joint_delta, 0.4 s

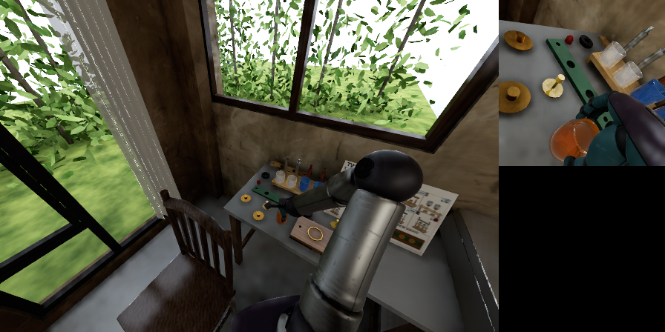R joints 42 38 32 121 46 -17 -60, 510 -96 814, 0 0 -100, 98 -20 0, 50, tips 15 13 125, 24 78 125, 6 78 125, -10 40 64, -21 40 58. Torso joints 630. Base. Camera 27 141 1529, 78 -11 -62, -14 -99 0

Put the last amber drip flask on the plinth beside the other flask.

R483413452514552579473485t500518497i499490499m500489498r500500497l501500497
